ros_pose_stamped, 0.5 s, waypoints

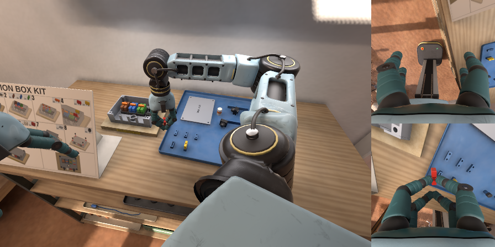R 377 -395 118, -2 4 -100, -74 -68 -1, 2, tips 18 -7 129, 19 11 130, -19 4 130, -19 -5 130. L 409 -53 266, 0 0 -100, 0 -100 0, 112, tips 19 66 131, 19 -66 131, -19 -66 131, -19 66 131. Base. Head -59 45. Camera 95 -72 543, 36 -60 -71, -86 -51 0
right_pose: {position: {x: 0.3773, y: -0.3950, z: 0.1178}, orientation: {x: -0.915, y: 0.402, z: 0.019, w: 0.013}}
right_gripper: {position: 0.0018}
right_thumb: {thumb_x: 0.0183, thumb_y: -0.0071, thumb_z: 0.1292}
right_index: {index_x: 0.0186, index_y: 0.0109, index_z: 0.1302}
right_middle: {middle_x: -0.0186, middle_y: 0.0039, middle_z: 0.1305}
right_ring: {ring_x: -0.0186, ring_y: -0.0051, ring_z: 0.1301}
left_pose: {position: {x: 0.4085, y: -0.0530, z: 0.2657}, orientation: {x: -1.000, y: 0.000, z: 0.001, w: 0.001}}
left_gripper: {position: 0.1117}
left_thumb: {thumb_x: 0.0186, thumb_y: 0.0661, thumb_z: 0.1310}
left_index: {index_x: 0.0186, index_y: -0.0661, index_z: 0.1311}
left_middle: {middle_x: -0.0186, middle_y: -0.0661, middle_z: 0.1310}
left_ring: {ring_x: -0.0186, ring_y: 0.0661, ring_z: 0.1310}
base: {forward: 0.0000, left: 0.0000, turn_left: 0.000}
head: {pan: -1.031, tilt: 0.786}

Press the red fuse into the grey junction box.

right_pose: {position: {x: 0.4619, y: -0.4452, z: 0.1257}, orientation: {x: -1.000, y: 0.013, z: 0.020, w: -0.001}}
right_gripper: {position: 0.0000}
right_thumb: {thumb_x: 0.0184, thumb_y: 0.0209, thumb_z: 0.1102}
right_index: {index_x: 0.0186, index_y: -0.0315, index_z: 0.0949}
right_middle: {middle_x: -0.0186, middle_y: -0.0374, middle_z: 0.0913}
right_ring: {ring_x: -0.0186, ring_y: 0.0344, ring_z: 0.0934}
left_pose: {position: {x: 0.4086, y: -0.0530, z: 0.2657}, orientation: {x: -1.000, y: 0.000, z: 0.001, w: 0.001}}
base: {forward: 0.0000, left: 0.0001, turn_left: 0.000}
